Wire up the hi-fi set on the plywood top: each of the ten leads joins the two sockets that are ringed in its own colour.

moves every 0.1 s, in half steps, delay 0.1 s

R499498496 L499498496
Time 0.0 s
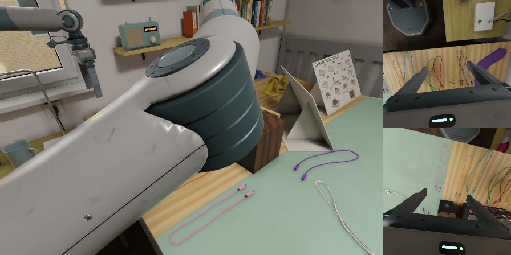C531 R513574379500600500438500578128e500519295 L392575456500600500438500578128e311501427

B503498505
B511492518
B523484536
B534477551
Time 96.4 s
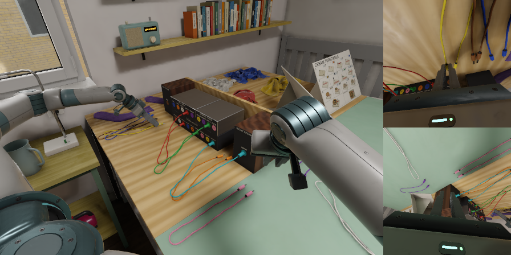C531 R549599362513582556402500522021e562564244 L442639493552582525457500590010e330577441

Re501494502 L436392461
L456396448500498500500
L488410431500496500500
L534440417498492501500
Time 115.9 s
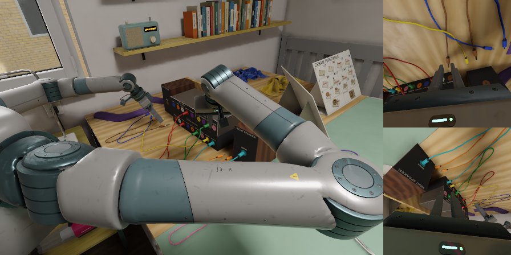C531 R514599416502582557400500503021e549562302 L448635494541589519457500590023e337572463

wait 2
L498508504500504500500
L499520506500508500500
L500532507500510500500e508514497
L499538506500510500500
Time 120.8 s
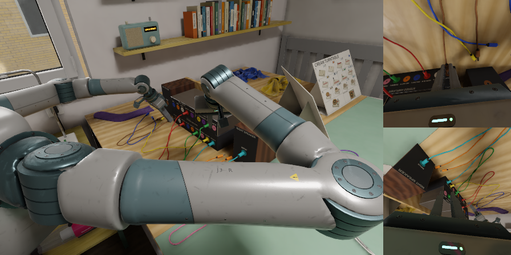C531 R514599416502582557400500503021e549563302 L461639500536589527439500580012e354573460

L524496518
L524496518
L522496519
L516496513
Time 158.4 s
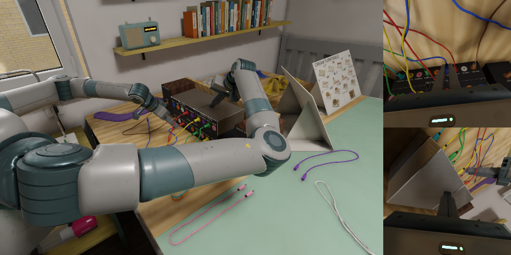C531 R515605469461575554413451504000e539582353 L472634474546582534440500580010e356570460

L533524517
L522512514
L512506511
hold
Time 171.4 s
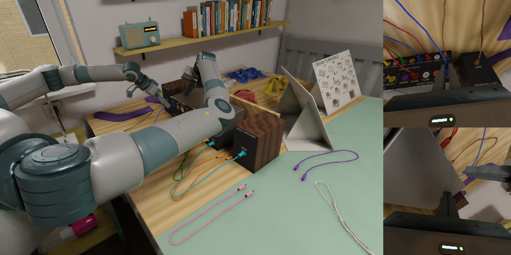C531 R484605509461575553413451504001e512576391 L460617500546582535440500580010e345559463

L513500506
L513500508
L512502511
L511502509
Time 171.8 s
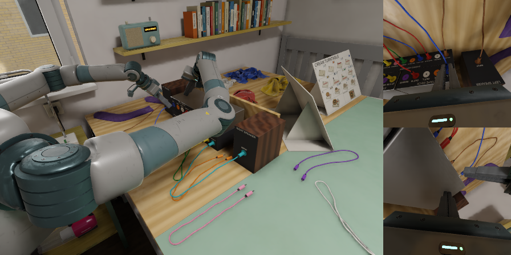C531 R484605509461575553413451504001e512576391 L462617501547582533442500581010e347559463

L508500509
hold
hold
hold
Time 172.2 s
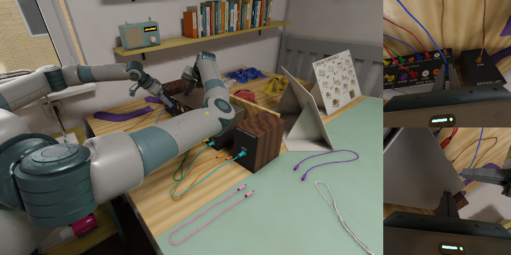C531 R484605509461575553413451504001e512577391 L463617502546582533442500581010e349560462

L507500507
L513500513
L518500517
L521500517
L517500515
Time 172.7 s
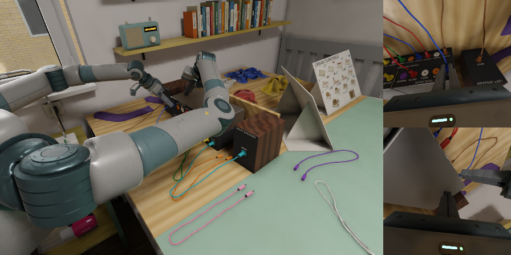C531 R484605509461575554413452504001e512577391 L464617503546582533442500581010e350560462

L512500511
L502500503
L493500497e481494503
L492500496e485496503
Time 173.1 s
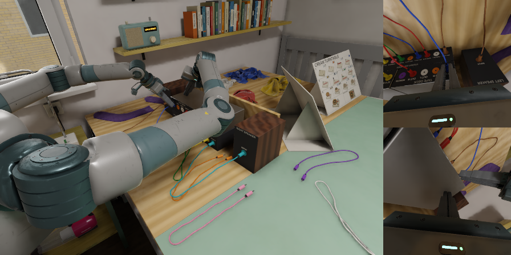C531 R484605509461575554413452504001e512577391 L465617503545583533442500581010e352560462

L492500496
hold
hold
hold
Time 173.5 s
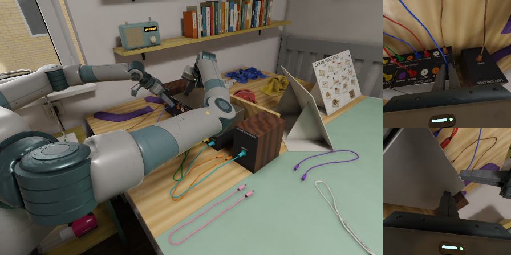C531 R484605509461575553413451504000e512576391 L465617503547582534442500581010e350559462

hold
L498500501500500500500
hold
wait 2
L498500501
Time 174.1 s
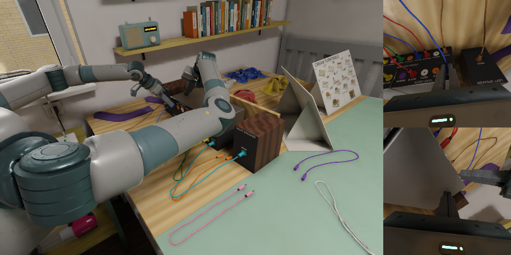C531 R484605509461575553413451504000e512576391 L465617503547581534442500581010e350559462

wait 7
L498500501500500500511
hold
hold
hold
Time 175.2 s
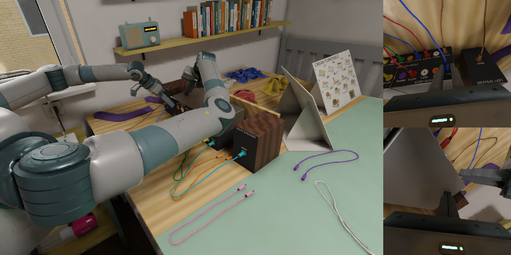C531 R484605509461575553413451504001e512576391 L465617503547581534442500581021e350559462

R494540499
R494526499 L489488495498500501500
R495508496 L480470484
R494486484493502497500 L478440464498502501500
R492464467496506493500 L488420443
R492454433497512488500 L508404422500504500500
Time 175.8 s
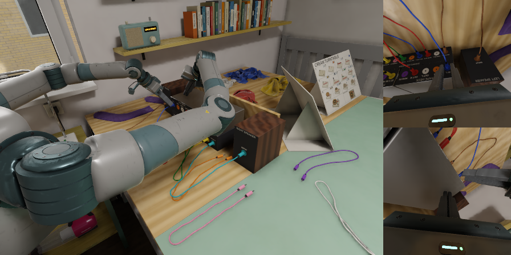C531 R484605509461576552413452505002e512575391 L463615502547582534442500581021e347557463

R492454402498518479500 L528402409500506500500e522444493
R492470380498522475500 L539408404500506500500e538442489
R489480372497524473500 L544416408500506500500e546444486
R488482371495526474500 L538430424500506500500
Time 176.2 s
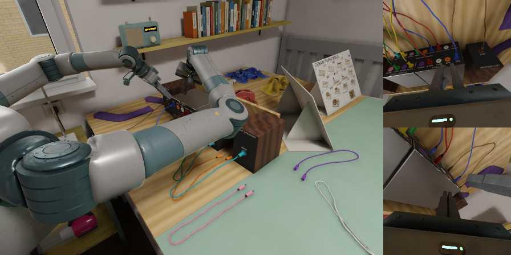C531 R483599498472580554410459513003e522574382 L464600489547582532444500583021e348547462

R487480369495526474500 L529444442
R488478366495526474500e536472457 L514466464
R488480366495524474500e527468468
R485478366495524474500 L500494493
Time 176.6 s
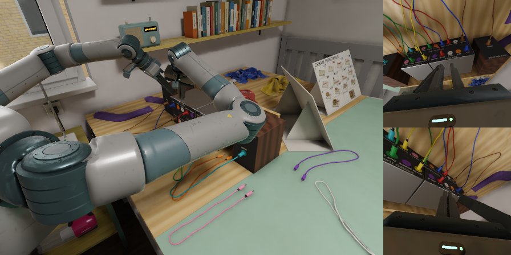C531 R482595474495583555408475529003e530571372 L471587476548582531446500584021e354540460

R483476367496526472500
R485476370496526469500e506440498
R490478377496524472500e505408497 Le509504499
R493482396496520476500e504396492
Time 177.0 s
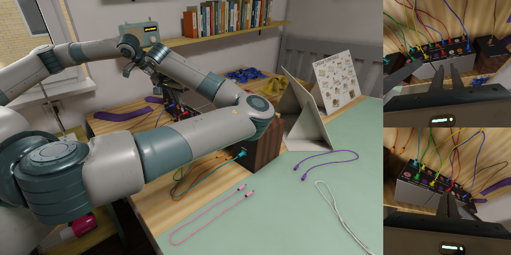C531 R479592454512584553410487541003e533564369 L471587476549582530447501585021e354540460

R494484420496516483500e499410496 Le504502499
R495490450496510491500e496442498
hold
hold
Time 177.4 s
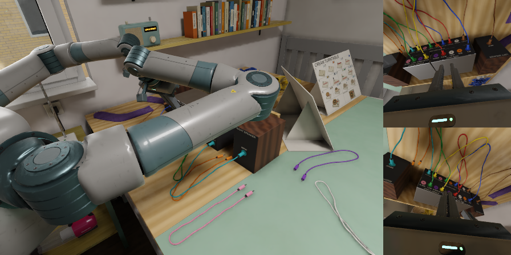C531 R478589438529582550414499551003e534549368 L471587476548582531446500584021e354539460

R498500497
hold
hold
hold
hold
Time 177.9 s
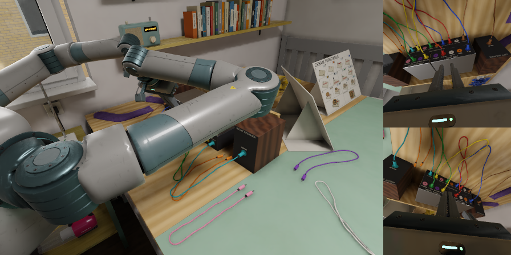C531 R478589436530582549415500552003e533548368 L472587476548582531446500584021e354540460

L496496498
L495496496
hold
L495496496
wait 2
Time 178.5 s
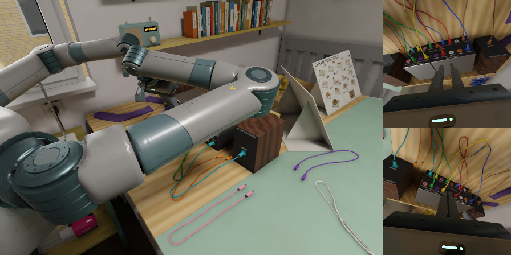C531 R478589436530582549415500552003e533548368 L471587475548582531446500584021e354539460

hold
B498497497
B493488488
B485474475
B478461462
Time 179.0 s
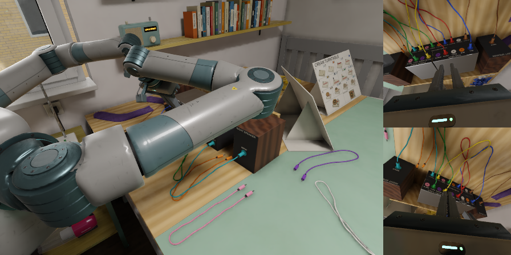C531 R480589434531582548415501553003e535548364 L473587474549582530447501585021e356539458

B473453454
B471451451
B473455456
B479465465
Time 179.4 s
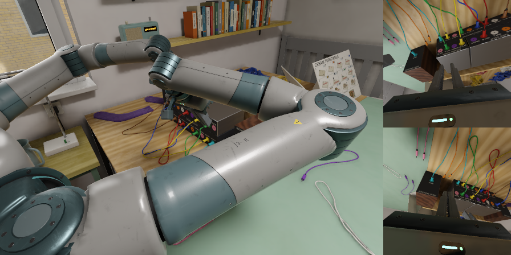C531 R507589403536582544422500563003e552548328 L505586443552582524458500591021e386539444

B488479478
hold
hold
hold
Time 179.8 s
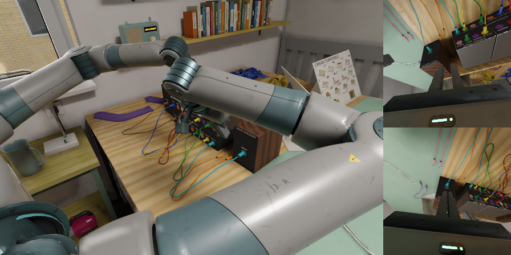C531 R520589384539582542427499568003e559548308 L520586424553582521464499593021e401539434

L499498496500502500500
hold
hold
hold
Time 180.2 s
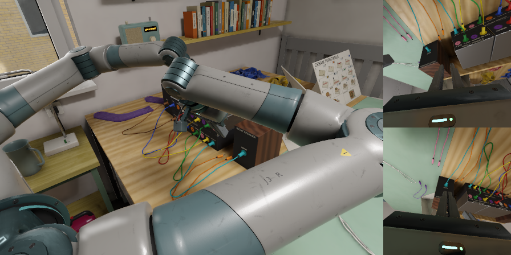C531 R519589386539582542427500568003e559548308 L520586426554582520465500594021e401539434

hold
hold
L497498499
hold
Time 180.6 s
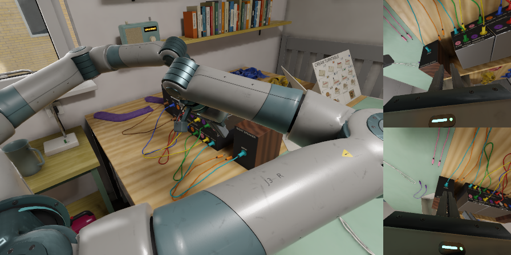C531 R519589386539582542427500568003e559548308 L520587426554582520465500594021e402539434

hold
R497498517502496499500e496490505 L488512496
R494500538503492498500e494480509 L476530492
R490502572506484498500e488488522 L458558485
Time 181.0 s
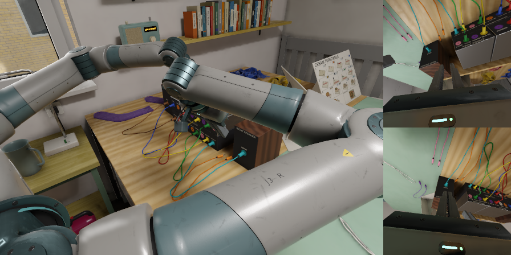C531 R519589387539582542426500568003e559547308 L519588426554582520465500594021e401540434

R486502598508480497500e487504535 L445578479
R486502620511474498500e482518546 L435594474
R485502633512472497500 L432600473
R486504637512470497500e477540556 L436592473
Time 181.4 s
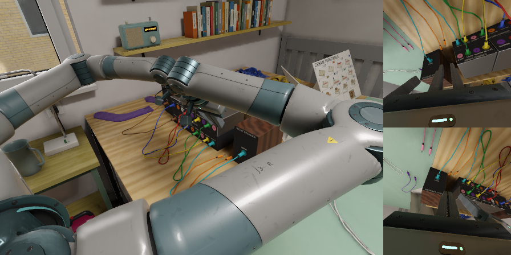C531 R517590404534579550419498558003e557546313 L511601422554582520465500594021e395546438

R484504638512470497500e476542557 L446578476
R486504637512470497500e473538557 L462552480500502500500
R486504637514470496500e470526556 L472534487
R486504637514470496500 L486518493
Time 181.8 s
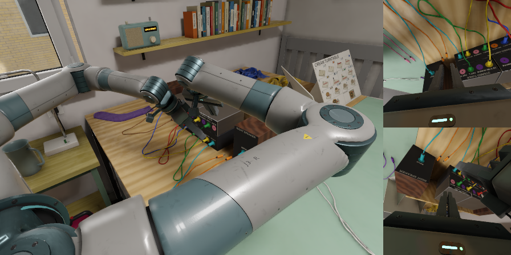C531 R515591427526576560410497543003e553551322 L502614419554582520465500594021e389554441

R486502637514470496500 L492508496
R483502636514470496500
R483502636514470496500
R482502635514470496500
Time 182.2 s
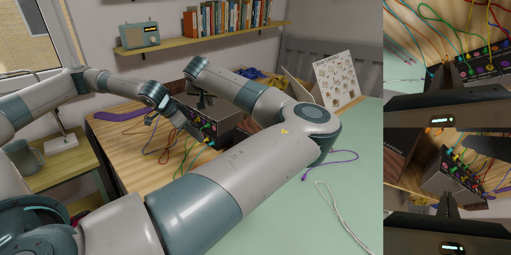C531 R513592451517571569404497527003e547555331 L501616418554582520465500594021e388556441

R483502636514470496500e446522567
R482502635512470497500e439518570
R484502634512470497500e429516577
R484502634515470497500e419522581
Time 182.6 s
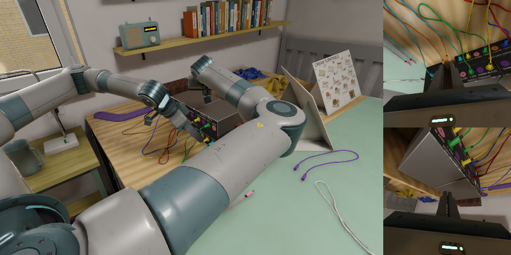C531 R511593471507567574401498511003e539558343 L501615418554582520465500594021e388556441

R484502631515472497500
R485506618512476497500
R487510603511480498500
R487518585508486497500
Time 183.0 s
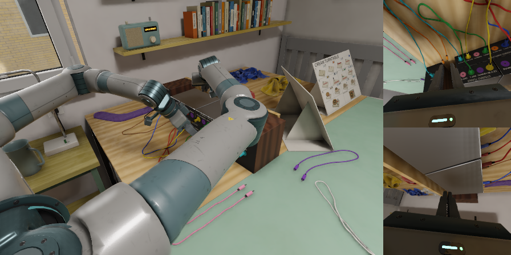C531 R509594493495562579400499494003e525561356 L501616419554582520465500594021e388556441

R491532569506492498500
R490544550
R494550528
R497546509
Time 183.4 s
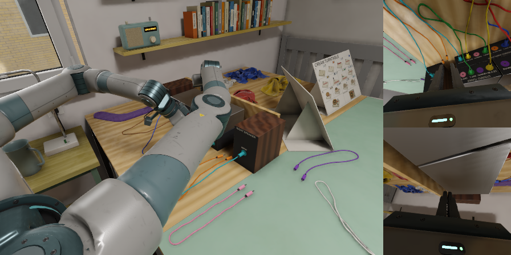C531 R507600508490559580401500487003e506563368 L501615419554582520465500594021e388556441

R499534498
R500526493
R497520492
R497524492
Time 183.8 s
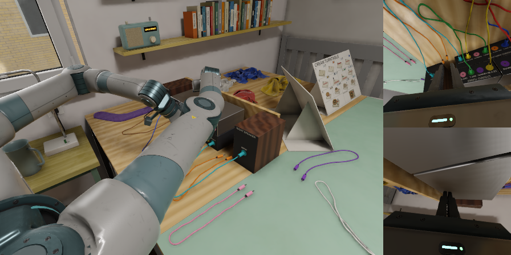C531 R507605509490559580401500488003e499566370 L501615418554582520465500594021e388556441

R496532491
R496536491
R497538492
L501502502
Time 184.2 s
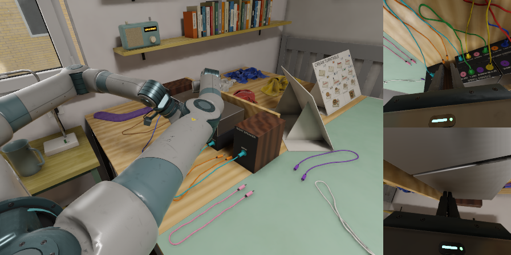C531 R507605509490557582401501488003e500567370 L501615418554582520465500594021e388556441

hold
hold
R496538491
hold
hold
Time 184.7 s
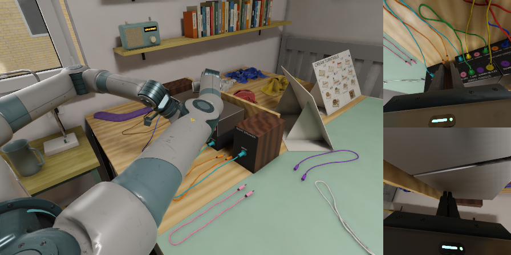C531 R507605509490556582401501488003e499568370 L501615418554582520465500594021e388556441

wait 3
L502502503
L503502505
hold
hold
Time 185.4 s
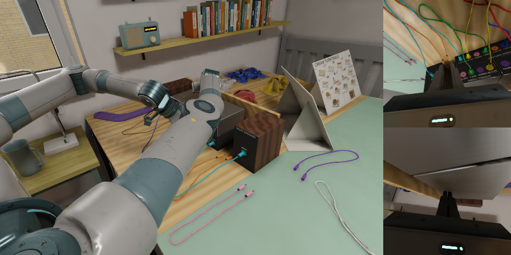C531 R507605509490556582401501488003e499568370 L501615418554582520465500594021e388556441

hold
L511516505
L523534509
L539558515
